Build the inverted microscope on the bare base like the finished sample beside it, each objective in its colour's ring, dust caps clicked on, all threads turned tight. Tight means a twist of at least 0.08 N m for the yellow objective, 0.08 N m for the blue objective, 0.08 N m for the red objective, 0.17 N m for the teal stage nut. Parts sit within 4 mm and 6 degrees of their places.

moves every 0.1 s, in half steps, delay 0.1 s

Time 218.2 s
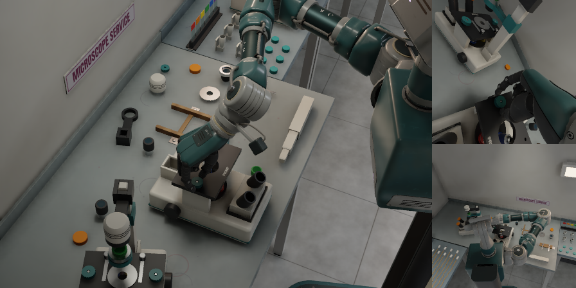C548 R502759459498600501406499465006t502531624i531560626m506545569r490542562l478541556e542703549

Rt513517497i491483494
Rt515512498i492486495
hold
Rt515513496i493486493
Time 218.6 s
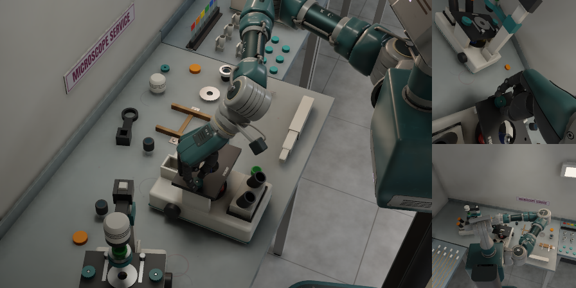C548 R503759459498600501406498465003t504533625i528557626m506545569r490542562l478541556e542703549

Rt514516495i493485493
Rt513517494
Ri494483492
Rt510520493i496482493
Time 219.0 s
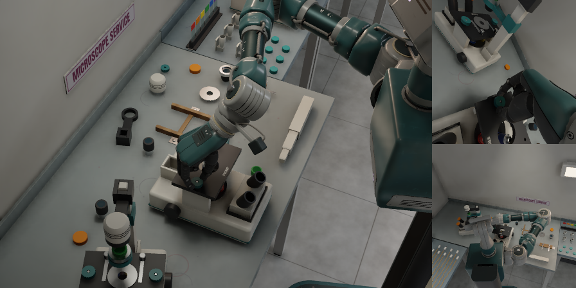C548 R502759459498600501406499465008t512530625i523560626m506545569r490542562l478541556e542703549

hold
hold
Rt501499499i498502499
Rt500495499i497504499
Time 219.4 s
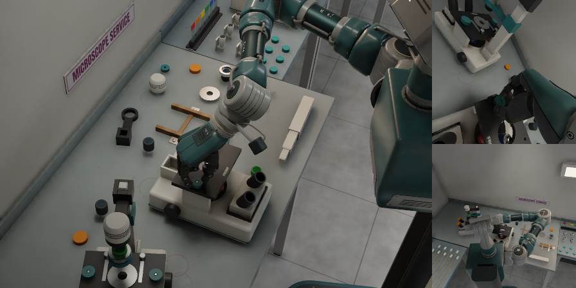C548 R502759460498600501406499465009t518529625i517562626m507545569r490542562l478541556e542703549

Rt499496499i499504499
Rt494498500i505502500
Rt488502500i512499500
Rt485506500i514495500
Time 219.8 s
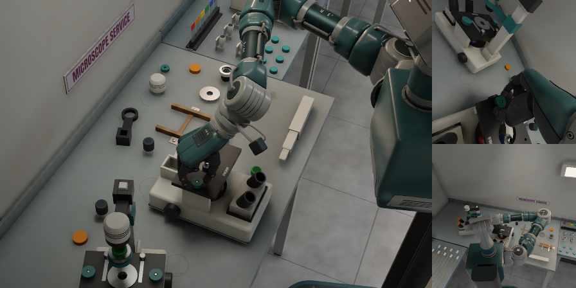C548 R503759459498600501406499465015t516525624i517566625m507545569r490542562l478541556e542703549

Rt490508500i510493500
Rt499510500i502490499
Rt508514499i494486497
Rt513516497i491483494
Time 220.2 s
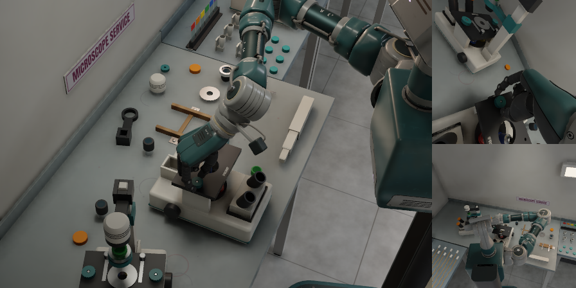C548 R502759459498600501406499465004t502533624i531558625m506545569r490542562l478541556e542703549

Rt515511498i493487495
Ri493487495
Rt514512497i492487494
Rt514514495
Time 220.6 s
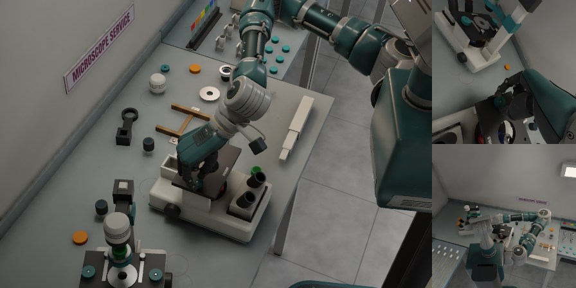C548 R502759459498600501406498465002t506533625i528557626m506545569r490542562l478541556e542703549

Rt514515494
Rt513517494i495484493
Rt512518494i495483493
R503500497t511519493
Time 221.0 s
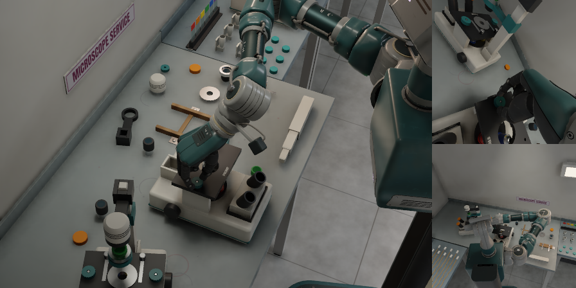C548 R502759459498600501406498465007t511530625i523560626m506545569r490542562l478541556e542703549

Ri498482493
Rt503500499i496501499
Rt503497500i497504500
Rt501497500i498505500
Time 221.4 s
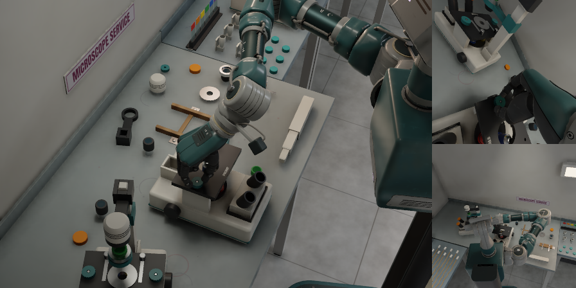C548 R502760459498600501406498465010t517528624i517562626m507545569r490542562l478541556e542703549

Rt497498500i503503500
Rt490500500i509500500
Rt486504500i514496500
Rt487507500i513493500
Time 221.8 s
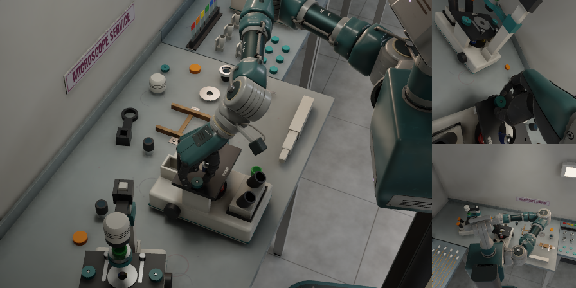C548 R502760459498600501406499465015t513525624i520566626m507545569r490542562l478541556e542703549

Rt494509499i505492499
Rt505512499i496488497
Rt512516497i491484494
Rt515511498i492486495
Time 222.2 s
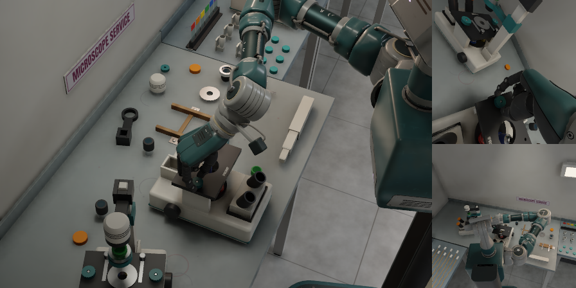C548 R502760459498600501406499465002t503534624i530557625m506545569r490542562l478541556e542703549

hold
Rt514512497
Rt514513496i493486493
Rt514515495i493485493
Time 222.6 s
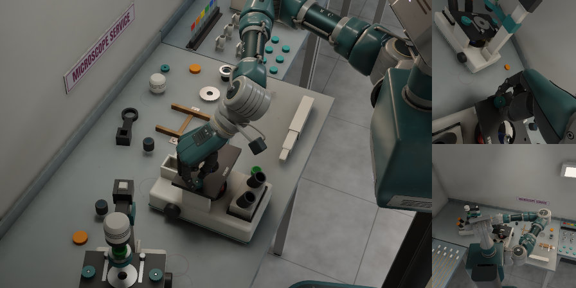C548 R502759459498600501406498465004t506533625i527558626m506545569r490542562l478541556e542703549

Rt514516494
Rt513518494i495483493
hold
Rt511520493
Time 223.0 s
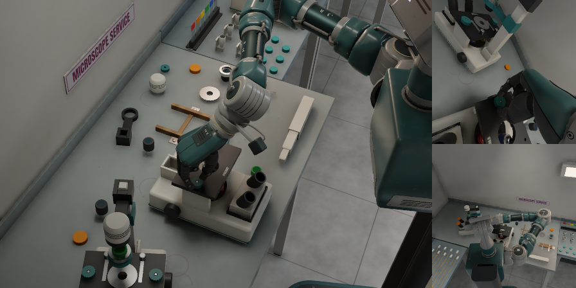C548 R502760459498600501406498465008t511530624i522560626m506545569r490542562l478541556e542703549

Rt506501499i496501499
Rt504498499i496503499
Rt504497500i497504500
Rt500498500i501503500
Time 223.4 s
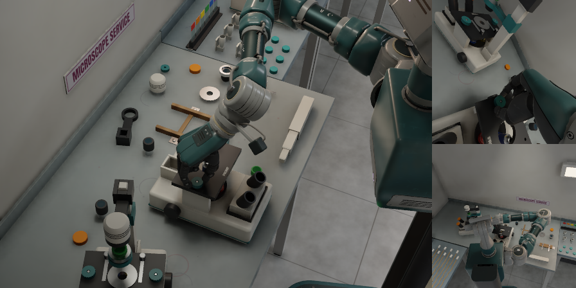C548 R502760459498600501406499465012t517527624i516564625m507545569r490542562l478541556e542703549

Rt493499500i507501500
Rt486503500i512497500
Rt485506500i513494500
Rt491508500i508493500
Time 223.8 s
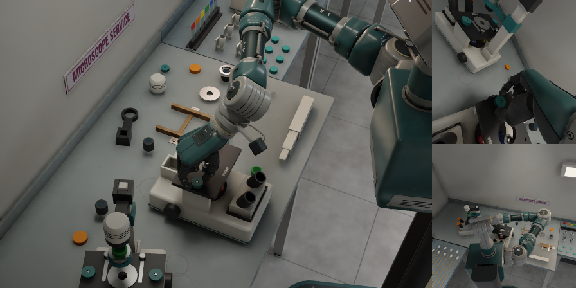C548 R502760459498600501406499465014t510526624i523565626m507545569r490542562l478541556e542703549

Rt501511499i500490498
Rt510515498i493485496
Rt513516497i491483494
Rt515511498i493486495
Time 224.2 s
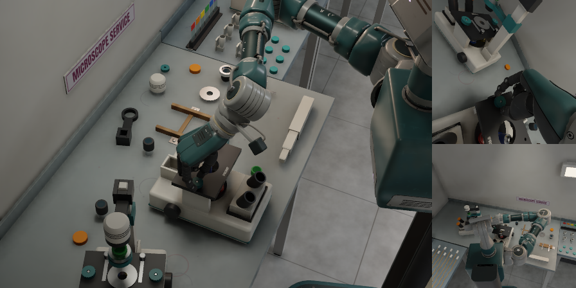C548 R502760459498600501406499465002t503534624i529557625m506545569r490542562l478541556e542703549

hold
Rt515513497i493486494
Rt514514495i492486493
Rt515515494
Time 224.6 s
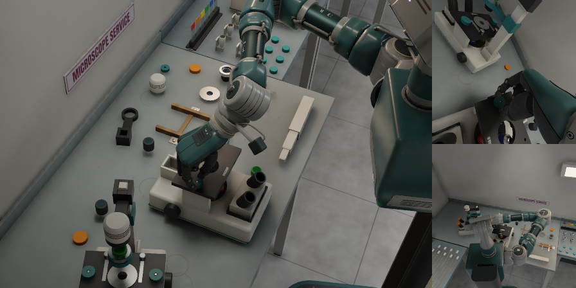C548 R502759459498600501406498465003t506533625i528557626m506545569r490542562l478541556e542703549

Rt514517494i494484493
Rt513519494
Rt512520493i497482493
hold
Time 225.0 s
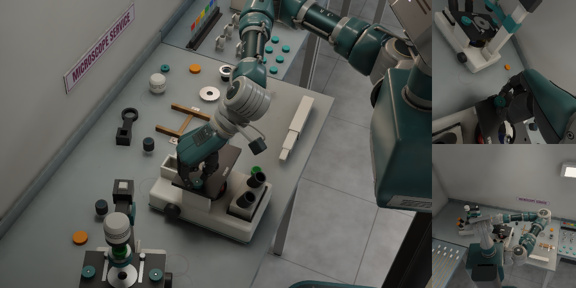C548 R502760459498600501406498465009t512529625i519561626m506545569r490542562l478541556e542703549

Rt504500499i498501499
Rt502497499i499504499
Rt500497500i500504500
Rt496498500i505502500
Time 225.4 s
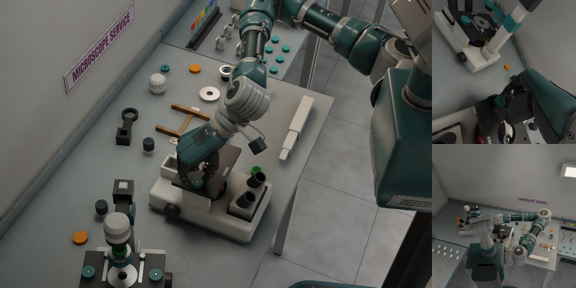C548 R502760459498600501406499465013t517527624i515564625m507545569r490542562l478541556e542703549

Rt489501500i510499500
Rt485505500i513495500
R501500499t487507500i511494500
Rt497509499i504491499
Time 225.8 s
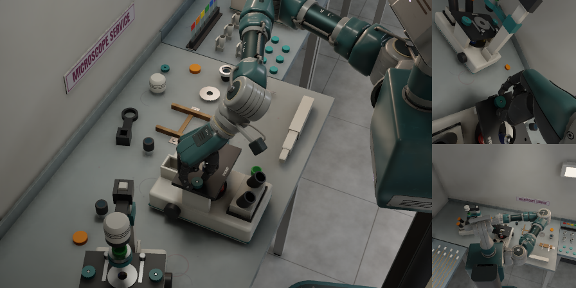C548 R502760459498600501406499465013t507527624i526564626m507545569r490542562l478541556e542703549

Rt507514498i495487497
Rt513517497i491483494
Rt515511498i492486495
Rt515511498i493487495
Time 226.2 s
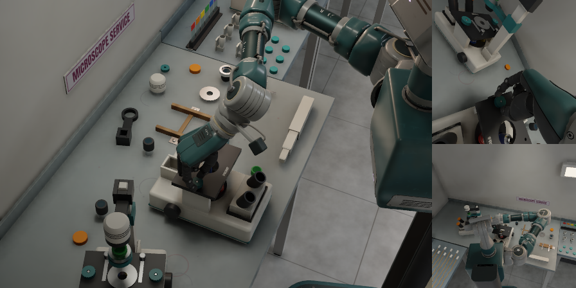C548 R502760459498600501406499465001t503535624i529557625m506545569r490542562l478541556e542703549

hold
Rt514514496i494485494
Rt513516495i494485493
Rt513517494i494484493
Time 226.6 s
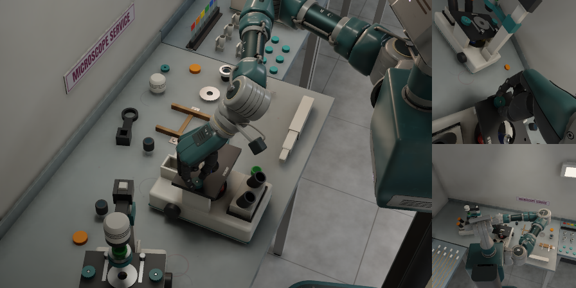C548 R502759459498600501406498465006t508531625i526558626m506545569r490542562l478541556e542703549

Rt512518493i494483492
Rt511519493
Rt509520493i499482493
Rt502500499i499501500
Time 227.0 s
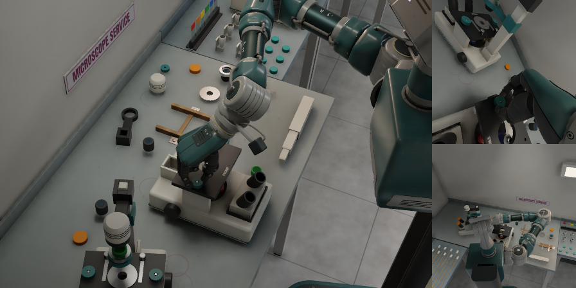C548 R502760459498600501406499465009t516529625i517561626m507545569r490542562l478541556e542703549

Rt500497500i498503500
Rt500496500i498504500
Rt497497500i502503500
Rt491500500i508501500
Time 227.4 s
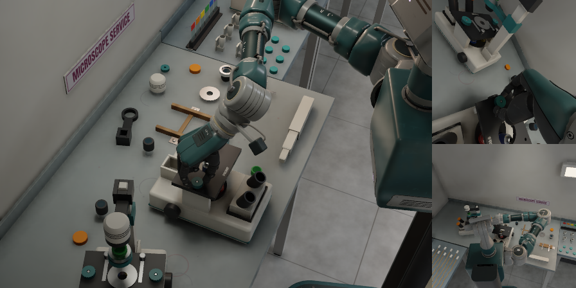C548 R502760459498600501406499465013t518526624i515564626m507545569r490542562l478541556e542703549

Rt486504500i513497500
Rt486507500i513494500
Rt493508499i507492499
Rt503511499i498489498
